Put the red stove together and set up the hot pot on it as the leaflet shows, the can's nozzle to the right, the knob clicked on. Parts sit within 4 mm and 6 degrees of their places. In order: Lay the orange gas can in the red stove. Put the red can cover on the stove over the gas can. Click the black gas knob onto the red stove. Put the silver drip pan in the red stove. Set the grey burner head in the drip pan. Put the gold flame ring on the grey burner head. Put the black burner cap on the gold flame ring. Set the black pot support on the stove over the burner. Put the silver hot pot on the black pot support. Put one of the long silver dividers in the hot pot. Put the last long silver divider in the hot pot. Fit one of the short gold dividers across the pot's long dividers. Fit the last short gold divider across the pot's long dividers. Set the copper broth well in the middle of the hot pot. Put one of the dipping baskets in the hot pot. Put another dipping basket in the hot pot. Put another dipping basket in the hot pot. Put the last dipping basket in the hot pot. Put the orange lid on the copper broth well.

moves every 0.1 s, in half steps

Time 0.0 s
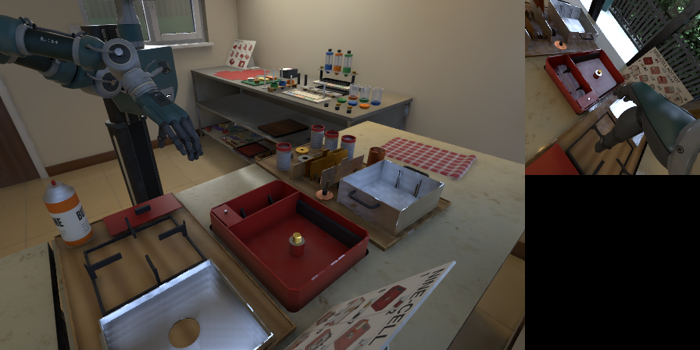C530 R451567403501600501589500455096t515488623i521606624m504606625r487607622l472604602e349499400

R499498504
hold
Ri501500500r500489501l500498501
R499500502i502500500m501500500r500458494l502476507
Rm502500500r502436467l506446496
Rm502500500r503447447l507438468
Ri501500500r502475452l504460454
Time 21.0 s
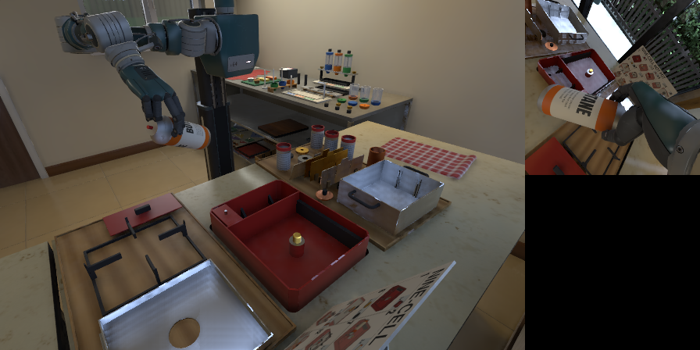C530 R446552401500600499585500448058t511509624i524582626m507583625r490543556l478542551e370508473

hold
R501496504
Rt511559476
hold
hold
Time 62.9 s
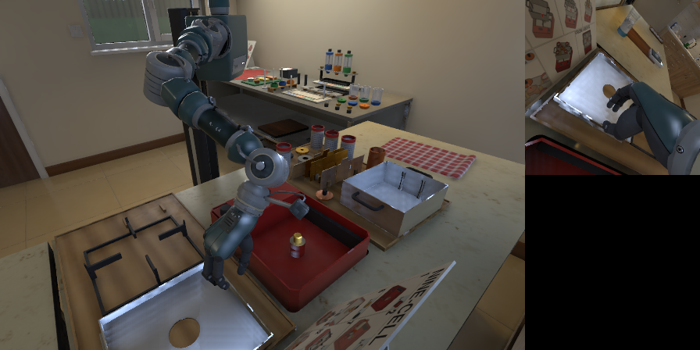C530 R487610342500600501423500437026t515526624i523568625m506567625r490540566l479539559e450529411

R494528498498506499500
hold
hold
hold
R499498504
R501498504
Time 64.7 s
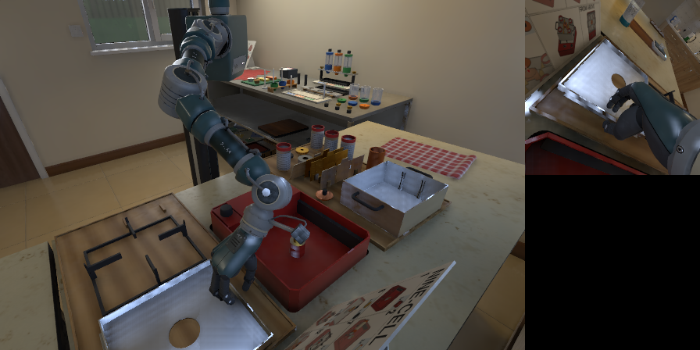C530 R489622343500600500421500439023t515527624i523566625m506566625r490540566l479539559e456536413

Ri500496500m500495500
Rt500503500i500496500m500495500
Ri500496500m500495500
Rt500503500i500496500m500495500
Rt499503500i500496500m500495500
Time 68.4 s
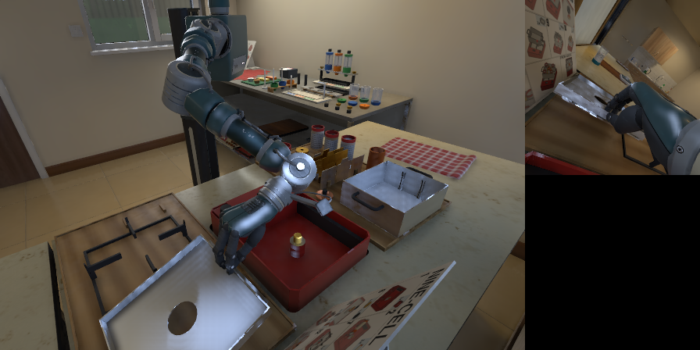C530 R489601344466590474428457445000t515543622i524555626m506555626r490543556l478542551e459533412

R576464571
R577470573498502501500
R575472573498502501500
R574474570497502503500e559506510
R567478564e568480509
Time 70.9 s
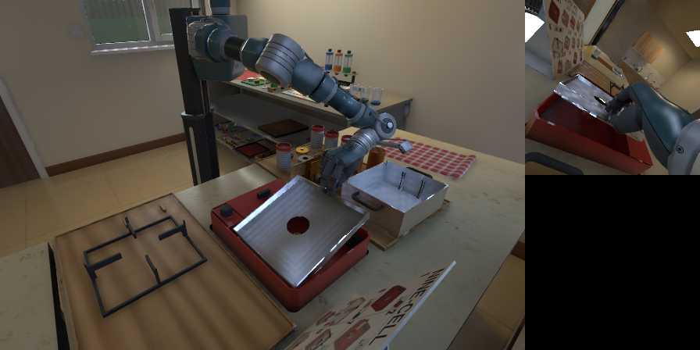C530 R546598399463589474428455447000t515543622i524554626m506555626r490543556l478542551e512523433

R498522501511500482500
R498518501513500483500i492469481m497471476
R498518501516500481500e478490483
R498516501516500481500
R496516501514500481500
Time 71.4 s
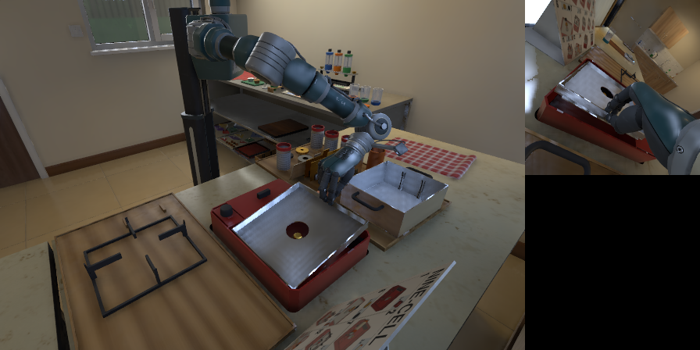C530 R547604399479597486422475443000t515542622i524553625m507554625r490543556l478542551e506521428

R496518501514500481500
R496514499513500483500i493472483m497473479
R496512501512500487500
R498514501509500490500
R499514504507500491500t508541474
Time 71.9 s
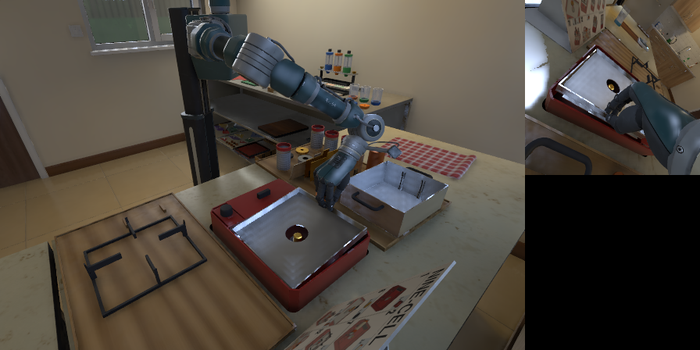C530 R547609399493600497420493441000t515541623i523552625m506552624r490543556l478542551e499522423

R499512502507500491500
R498512501507500491500
R497506503
hold
hold
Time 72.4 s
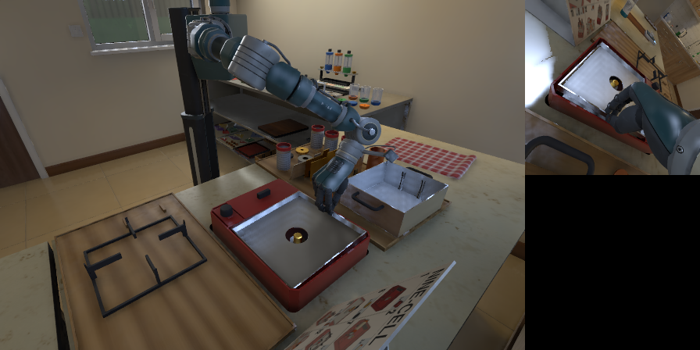C530 R547612399498600501419499441000t515540623i523551625m506552624r490543556l478542551e497522422

R499498502501500498500t506533482i495479489m498480486
Rt502512496i498493497m499493496
Rt500499500i500501500m500501500
Rt500499500i500501500m500501500
Rt500498500i500502500m500501500
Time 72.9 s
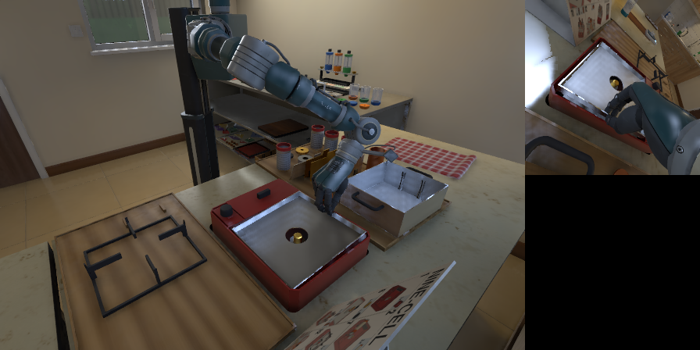C530 R547612399499600501419500441000t515539623i523554626m506554624r490543556l478542551e497522422

Rt500498500i500502500m500502500
Rt500495500i500504500m500504500
Rm500504499
Rt500494500m500501499
Rt500494501
R499496504t500494501m500499500
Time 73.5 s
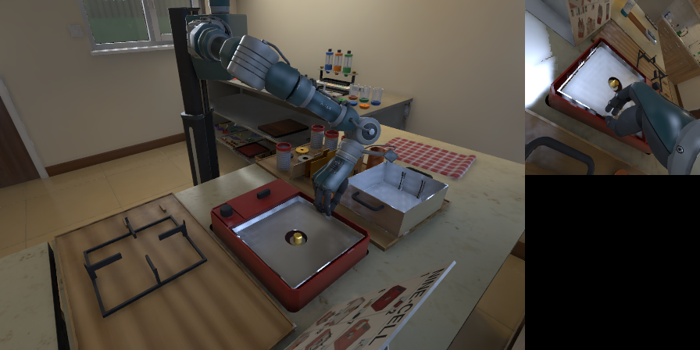C530 R547612399499600501419500441005t515537622i523558625m506558623r490543556l478542551e497522422

R499482504t500494501
R499468504t500494501i500499499
R498464501t500500501i500501500m500501501r500499502l500499501
R498468501t500502501i500502500m500502501r500498506l501498505
R499480502r500499505l500499504
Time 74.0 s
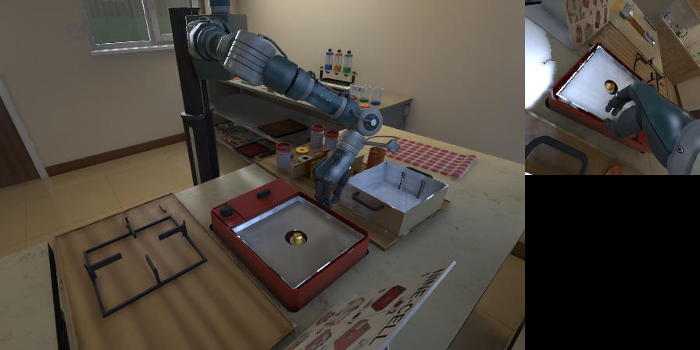C530 R547606400499600502420500441011t515532624i523558625m506557624r490542557l478541551e494519420

Rm500502501r500499503l501498504
Rr500498503l501498503
Rr500498504l501498503
Rl500500502
hold
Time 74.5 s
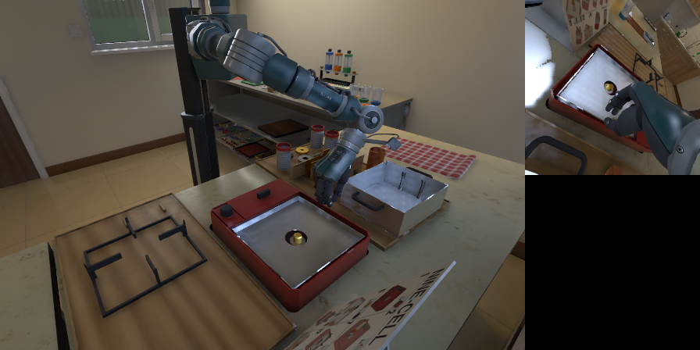C530 R547604400499600502420500441011t515534624i523559625m506560625r490539565l479538558e495519420

Rr500501501l500501501
R498500501r500501501l500500501
Rl500500501
R498498501
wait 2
B499502495
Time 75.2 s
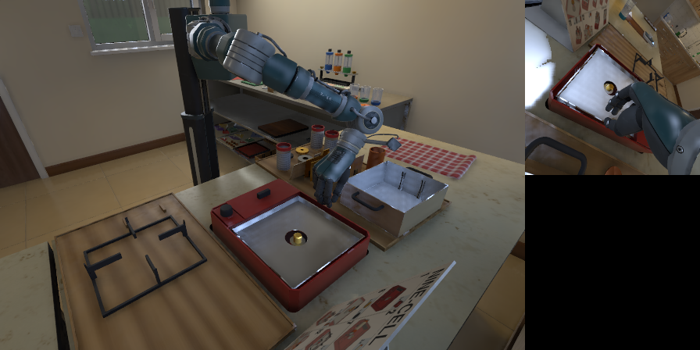C530 R547605399499600502420500441011t515534624i523559625m506560625r490540566l478539559e494519420

B496508481
B493516463
B491523447
B489527439
B489527439
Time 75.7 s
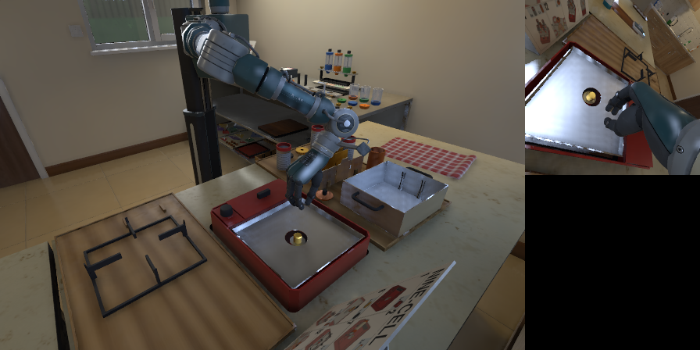C530 R525604397499600502412500453011t515534624i523559625m506560625r490540566l478539559e476519425

B490523447
B493517460
B497508479
hold
hold
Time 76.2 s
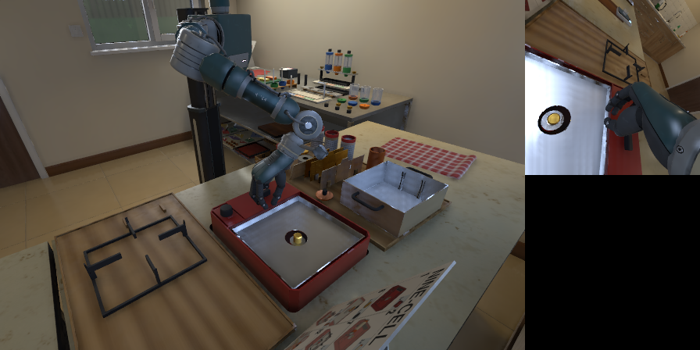C530 R506604397500600502407500464011t515534624i523559625m506560625r490540566l478539559e461519431

hold
hold
hold
hold
hold
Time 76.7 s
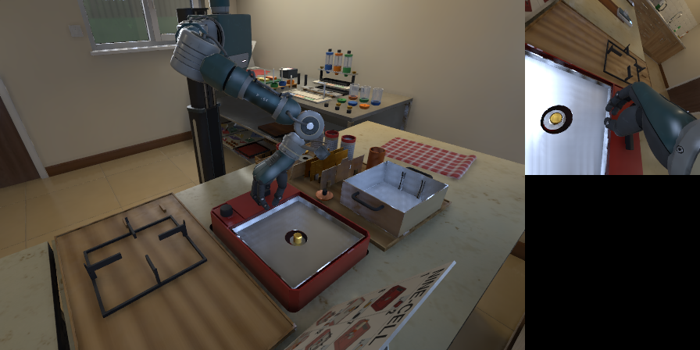C530 R507604397499600502407500464011t515534624i523559625m506560625r490540566l478539559e462519431

hold
R507496521500490500500t500497500i501504500m500504500
R514492539500480500500t500491500i501510500m500510500
R519488557500470500500t500486500i500515500m500514500
R525488567500464500500t500482500i500517500m500517500
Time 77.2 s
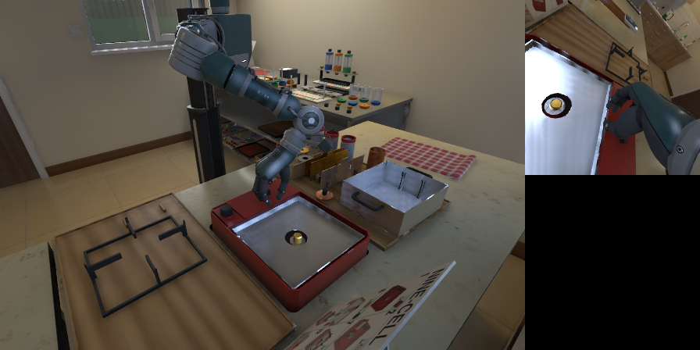C530 R509603404499600502412500452027t515526624i524568625m506568625r490540566l478539559e460517430

R528486570501462498500t500481500i500518500m500518500
R528488572501462498500t500483500i500516500m500517500e506484500
R526488572500462500500
R528486572500462500500
R528486570500462500500
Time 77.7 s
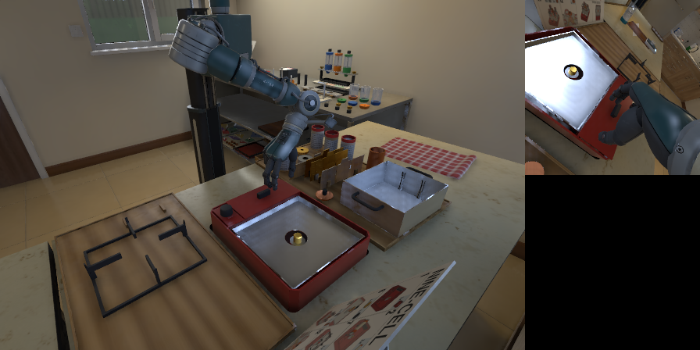C530 R517600422499600501435500424070t515505624i524589625m506590625r490540566l478539559e462514431

R526488570500462500500
R526488572502462501500e521490506
R528488572502460499500e521486506
R528488572501460498500e521490506
R526488572500462500500e525490507
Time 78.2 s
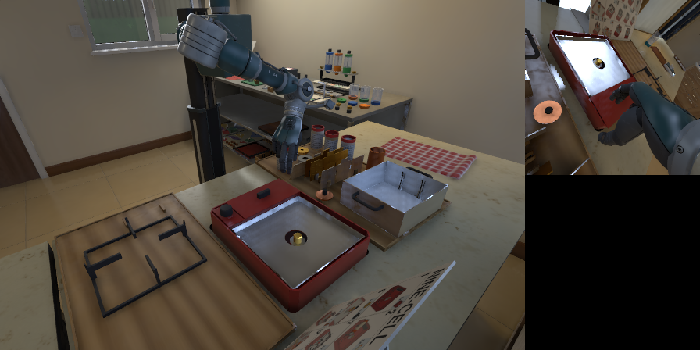C530 R524597441499600501466500406071t515504624i524589625m506590625r490540566l478539559e467511432

R526488572500462500500e530492510
R528486570500462500500e530490510
R526488572500462500500e528494510
R526486570501462498500e533492515
R526488572501462498500
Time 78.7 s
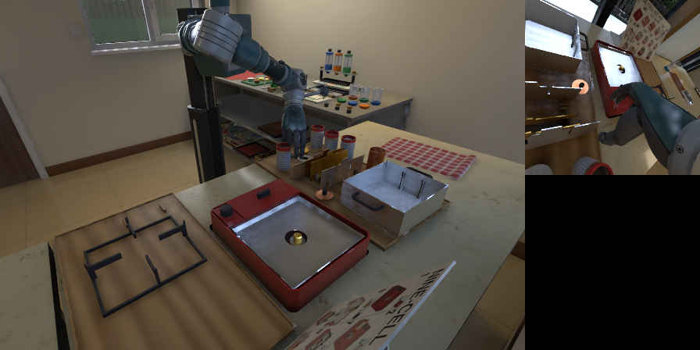C530 R531594459499600500502500400071t515504624i524589625m506590625r490540566l478539559e476509436

R528488572500462500500
R528490572500460500500
R526492570500462500500e534492518
R526494570501462498500e537492523
R526498572501462498500e534496520
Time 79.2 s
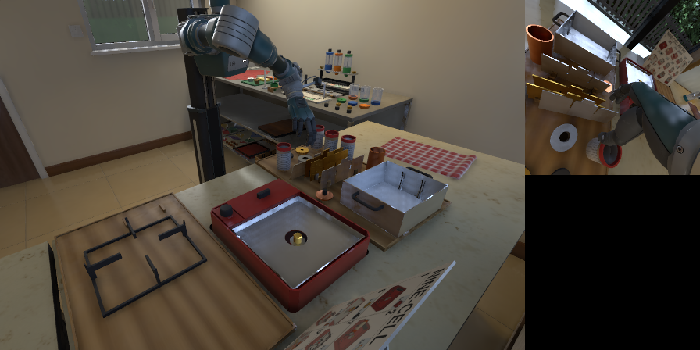C530 R539592477500600500537500407071t515504624i524589625m506590625r490540566l478539559e487507441

R526510572502462501500e535508522
R523522567500464500500e539510525
R518534549500474500500e531522521
R510540530500484500500e520526512
R503528513
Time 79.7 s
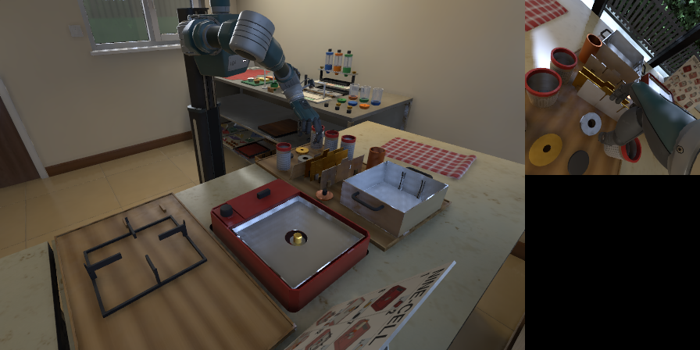C530 R544598492499600500560500420071t515504624i524589625m506590625r490540566l478539559e496511447

R499510504501498498500
hold
hold
hold
hold
R502500501
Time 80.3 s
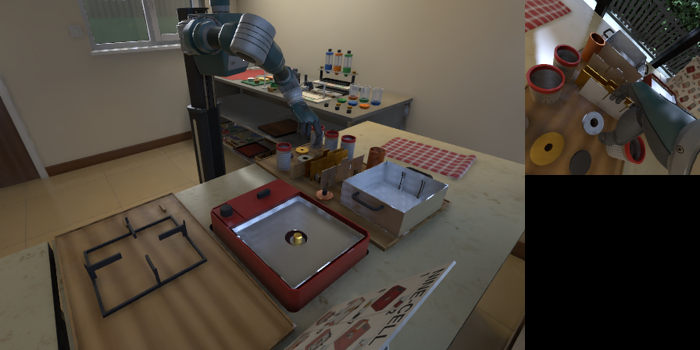C530 R544600492500600500561500421071t515504624i524589625m506590625r490540566l478539559e496512447

R504500501
hold
hold
hold
R495518505
R490538507
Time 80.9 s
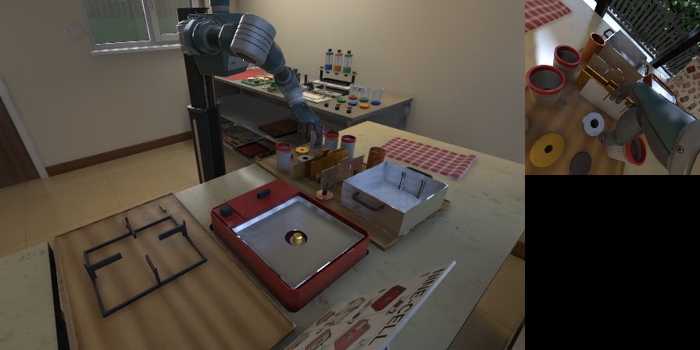C530 R544601492500600500561500421071t515504624i524589625m506590625r490540566l478539559e496513447

R490548506
R495550503e508532508
R498550501
R499548504e499544504
R499546504e490554499
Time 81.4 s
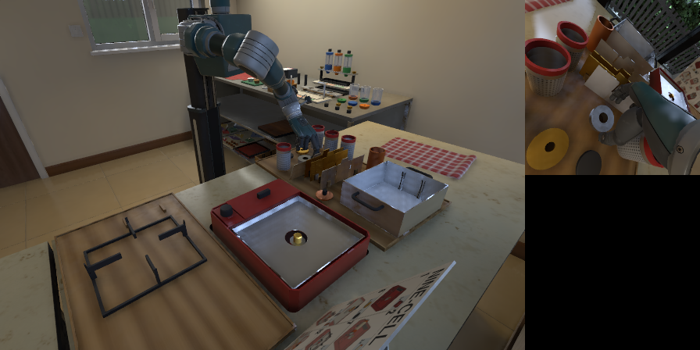C530 R543615492500600500561500421071t515504624i524589625m506590625r490540566l478539559e498523449

R499540502e490546499
R498524501
R499508502
hold
Rt500503500i500497500m500497500
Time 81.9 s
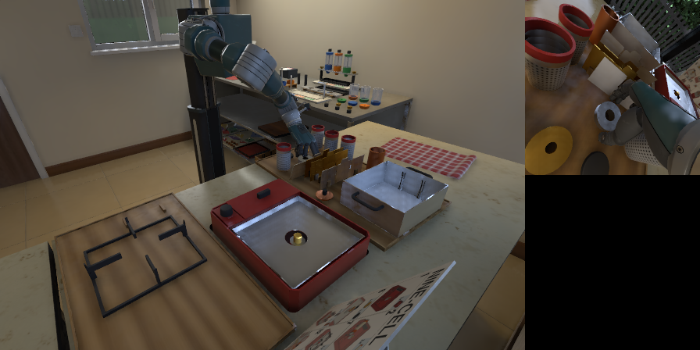C530 R543620492500600500561500421071t515504624i524589625m506590625r490540566l478539559e496529449

Rt500506500i500495500m500495500
Ri500495500
Rt500505500i500495500m500495500
Rt500504500i500495500m500495500
Rt500504500i500495500m500495500
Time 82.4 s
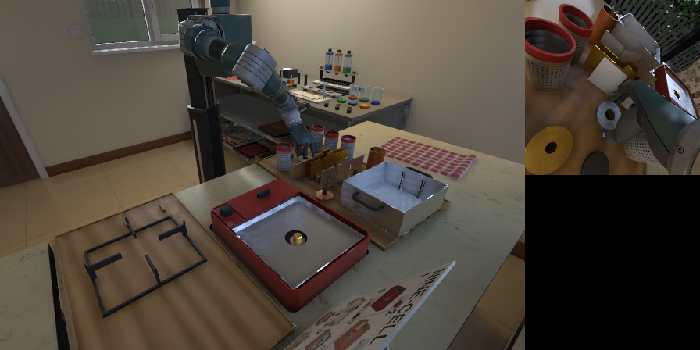C530 R543620492500600500561500421057t515510624i524582625m506582625r490540566l478539559e496529449

Rt500499500i500495500m500495500
Ri500501500m500495500
Rt500502500i500499500m501500500
Rt501508500i500498500m500499500r500500499
Rt501513499i500495499m500498499r500500497l501500497
Rt501513499i499494500m500495499
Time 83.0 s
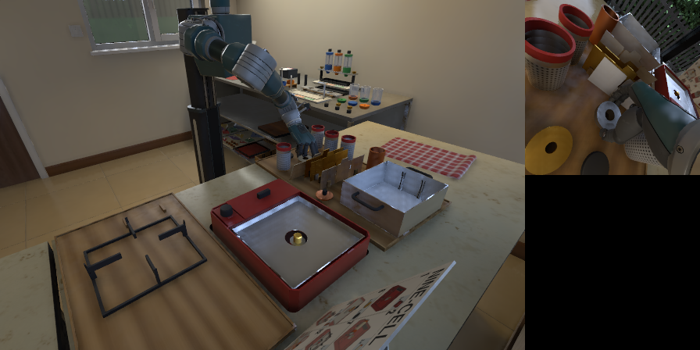C530 R543620492500600500561500421054t515512624i524581625m506580625r490540564l479539558e496529449

Rt500513499i499493500m500494499r500500497
Rr500500497l501501497
Ri499493499
Rm500494499r500500497
Rr500500497l500500498
R499496502
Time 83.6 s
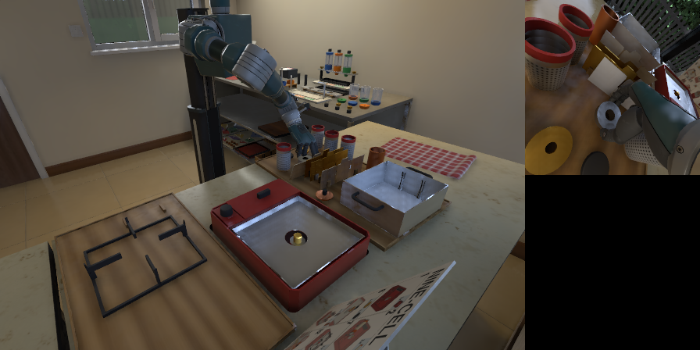C530 R543620492500600500561500421053t515512624i524580625m506580625r491540559l479540554e496529449

R499486502
R499470502t501513499r499501498l500501498
R499450502
R500432500e493454488
R500414494e489438487
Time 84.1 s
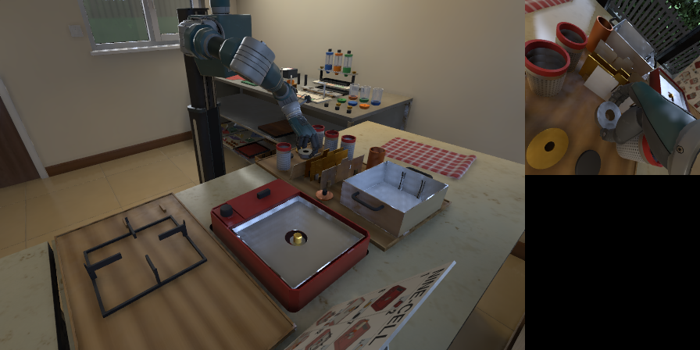C530 R543611492500600500561500421053t515512624i524580625m506580625r490541557l479541551e495523447

R497404482r500502499l500501500e472430474
R491422450e444442462
R486450417e418452450
R480476399e406470451
R479492395e405484459
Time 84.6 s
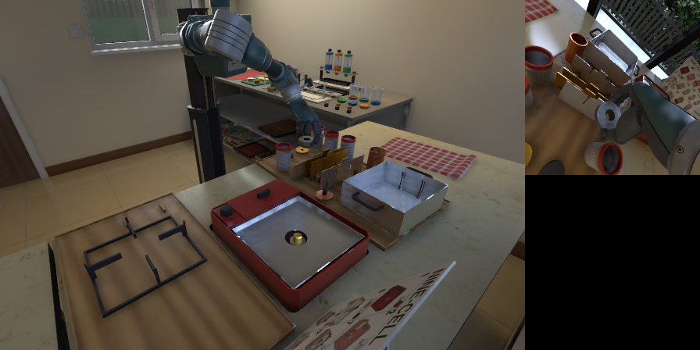C530 R540594476500600500561500421053t515512624i524580625m506580625r490543556l478542551e479509437

R481502395e410490467
R481506397e405506469
R481510395e409520477
R479514395
R479514395e424518489
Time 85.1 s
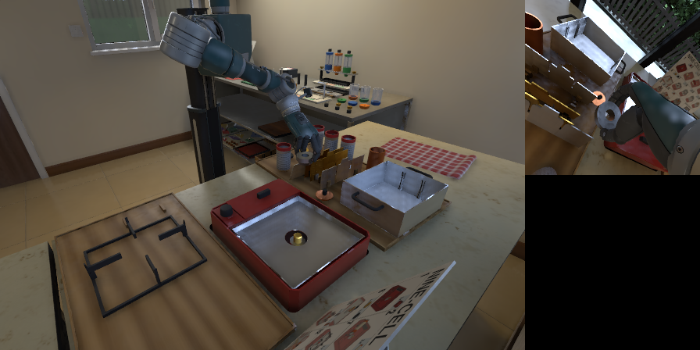C530 R536596450500600500561500421053t515512624i524580625m506580625r490543556l478542551e455511430

R481512395e429524493
R481514397498500501500e445520495
R479514397e457508498
R479514395e467502499
R479514397e475504499
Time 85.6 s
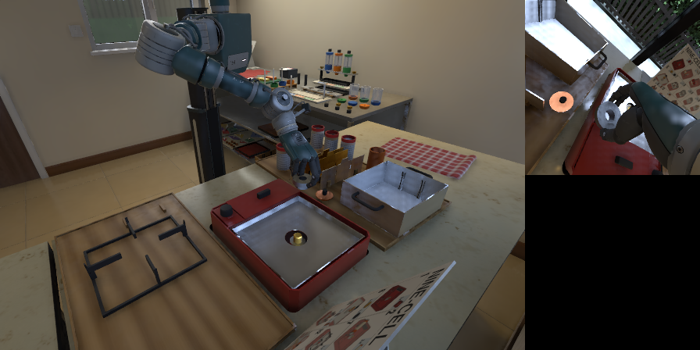C530 R530601418499600500561500421053t515512624i524580625m506580625r490543556l478542551e441514429

R481514397e488504499
R481514397e491508502
R481514397e498520501
R481516403e506520500
R484516423e515510500
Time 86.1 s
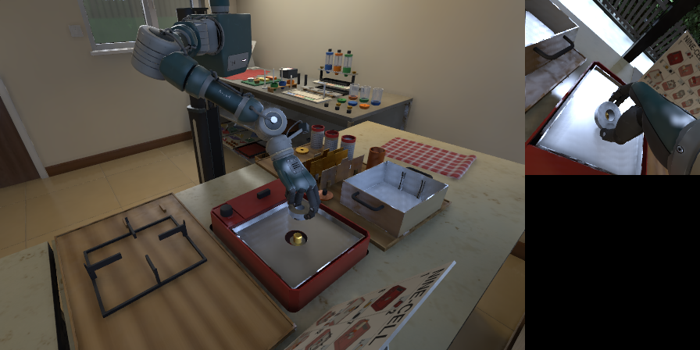C530 R525605389500600500561500421053t515512624i524580625m506580625r490543556l478542551e439517429

R490514447
R495506474
hold
hold
hold
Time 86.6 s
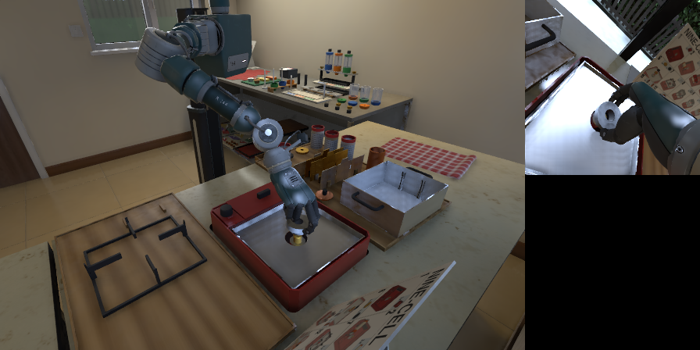C530 R524607382500600500561500421053t515512624i524580625m506580625r490543556l478542551e441518429

hold
hold
R499498504
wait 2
R499514498
R500530492
R500538494
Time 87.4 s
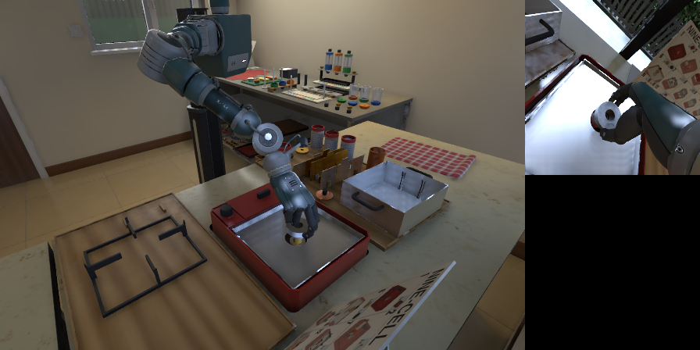C530 R524611381500600500561500421053t515512624i524580625m506580625r490543556l478542551e443520429

R500534500500500500500
R499520504
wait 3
Rt501507500i500497500m500497500
Rt500501500i500500501m500500501
R501498504t500499500i500501500m500501500
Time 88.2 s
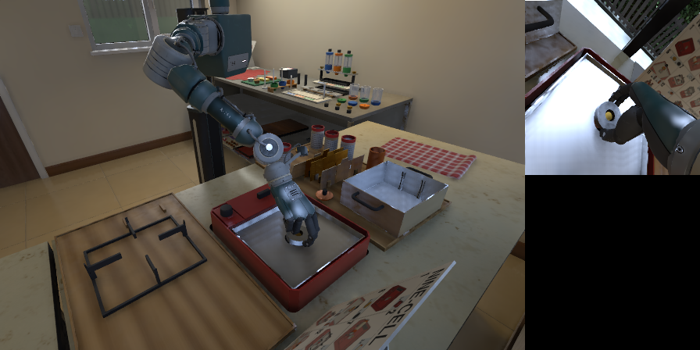C530 R524616380500600500561500421054t515511625i524581626m506580626r490543556l478542551e445522429

R501494504t500499500i500502500m500502500
R501472504t500498500i500502499m500502499
R500448508t501500500i500501500m500500499
R505444541500496500500t500495500i500505500m500506500r500499501l500499501
R510452577500492500500t500496500i500505500m500506500r500497503l500500503e473472499
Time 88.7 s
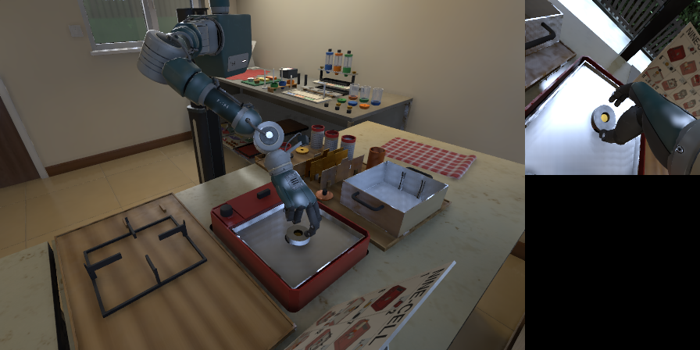C530 R525608383500600500562500421059t515509625i524583625m506582625r490542556l478542551e441519429

R514464599500490500500r500498506l500499504e477478500
R514474606500488500500t500499500r500499504l501497504
R514482608502488501500r500500503l501498505
R516484608502488501500r500500502
R516486608502488501500r500500502
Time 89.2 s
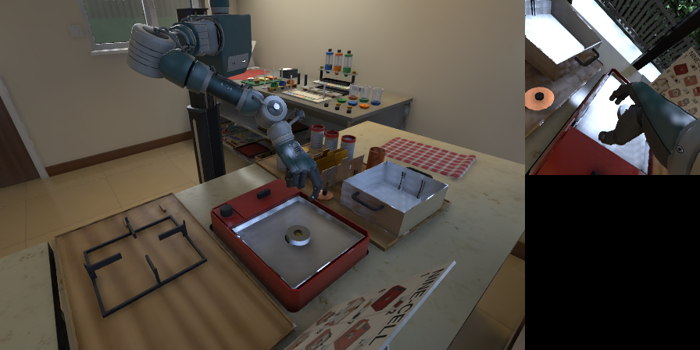C530 R529601411500600500570500428067t515505625i524588625m506588625r490540562l479539558e436516429

R516486608500488500500r500500502l500500502e511496499
R514486608500488500500r500500502e519496499
R515486610500488500500r500500502e525498499
R516486608502490501500r500500502e527504499
R516484608502488501500e537504500
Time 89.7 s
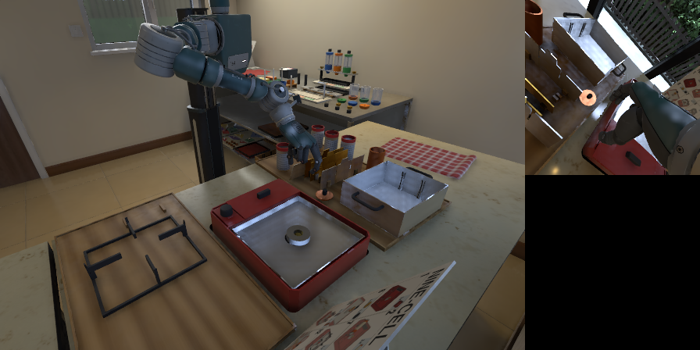C530 R533597439500600500577500436067t515505625i524588625m506588625r490540565l478539560e442516429

R514486608500488500500e546498500
R516486608500488500500
R516486608500488500500
R514486608500488500500
R514486608502488501500e573502514
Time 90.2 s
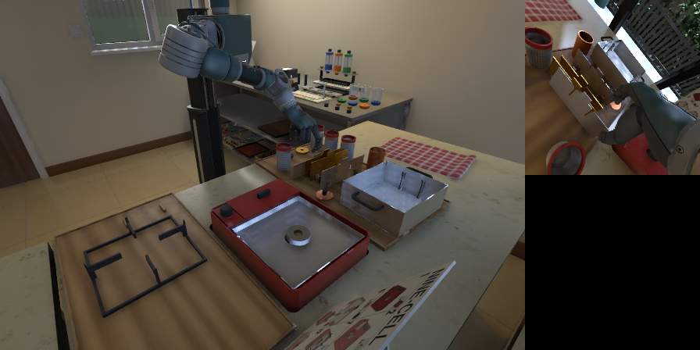C530 R537594467500600499584500445067t515505625i524588625m506588625r490540566l478539560e457517430

R516486608502488501500e580498518
R515490610500488500500e585506524
R513494610500488500500e585514530
R514502608500488500500e589518539
R514514606500490500500e589526546
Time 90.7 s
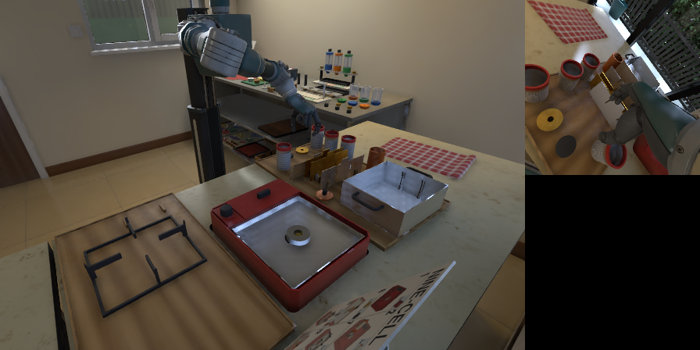C530 R541592496500600500589500455067t515505625i524588625m506588625r490540566l478539560e481519437

R513532601500490500500e583540552
R512548593500490500500e572550555
R509570573500492500500e551560547
R504584551501494498500e532560540
R501576527
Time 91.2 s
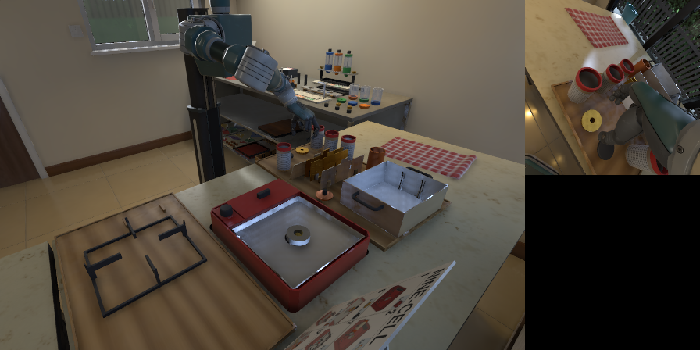C530 R544605516499600500592500461067t515505625i524588625m506588625r490540566l478539560e498532451

R499556512
R499532504
hold
hold
hold
hold
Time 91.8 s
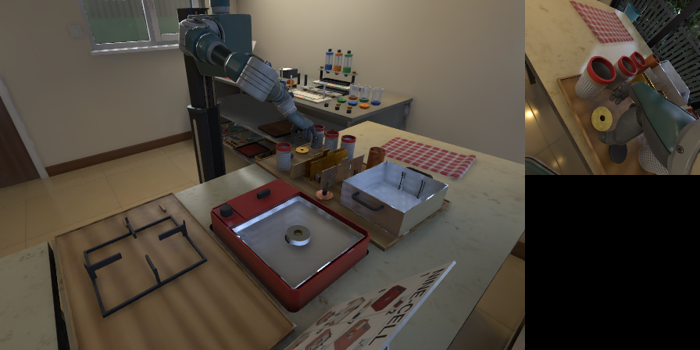C530 R544615518500600500592500462067t515505625i524588625m506588625r490540566l478539560e498538453

hold
R500498500
hold
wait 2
R499518502
R499534504
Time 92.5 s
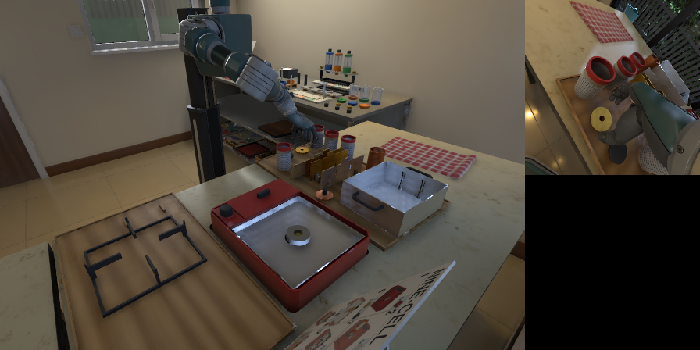C530 R544616518500600500592500462067t515505625i524588625m506588625r490540566l478539560e498539453

R499538504e502518509
R498534501
R499520502
hold
hold
Rt500502500i500497500m500497500
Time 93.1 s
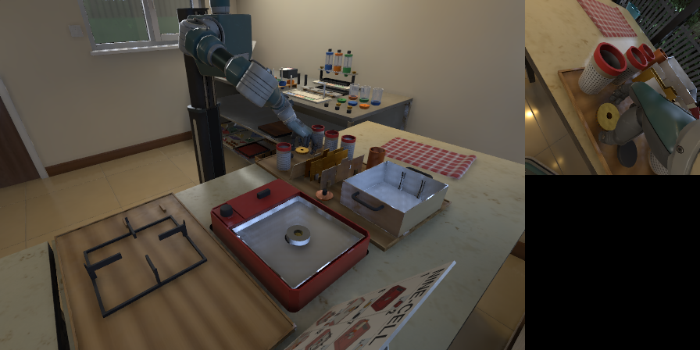C530 R544623518500600500592500462067t515505625i524588625m506588625r490540566l478539560e498542455

Rt500504500i500494500m500495500
Rt500504500m500495500
Rt500504500i500494500m500495500
Rt500504500i500495500m500495500
Rt500504500i500495500m500495500
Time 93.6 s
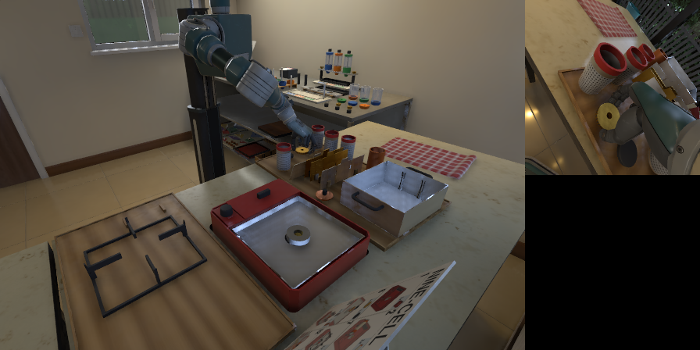C530 R544623518500600500592500462054t515510625i524579625m506580625r490540566l478539560e498542455

Rt500504500i500495500m500495500
R499500502t500499500i500495500m500495500
Ri500501500m500495500
Rt500502500i500499500m500499500
Rt501509500i500498500r500500499l501500499
Rt501514499i499495499m500498499r500500497l501500497
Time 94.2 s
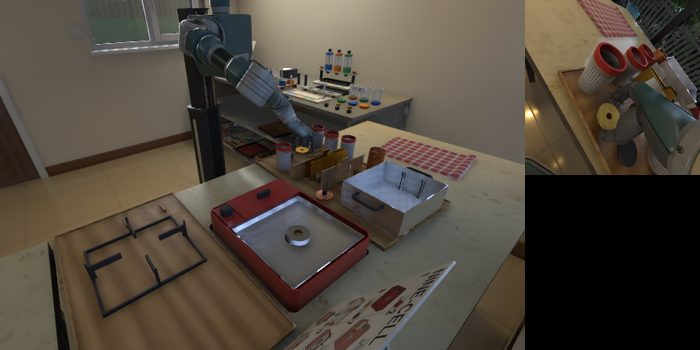C530 R544623518500600500592500462051t515511625i524577625m506576626r490540566l479539560e498542455

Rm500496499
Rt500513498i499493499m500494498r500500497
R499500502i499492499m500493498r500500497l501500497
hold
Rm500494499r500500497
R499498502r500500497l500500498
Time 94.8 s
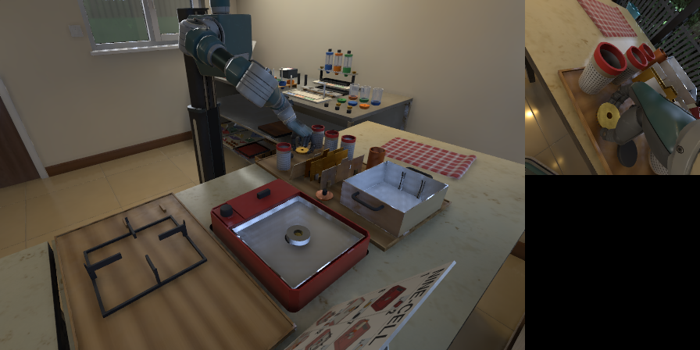C530 R544623518500600500592500462049t515512624i524576625m506576625r490540560l479539555e498542455

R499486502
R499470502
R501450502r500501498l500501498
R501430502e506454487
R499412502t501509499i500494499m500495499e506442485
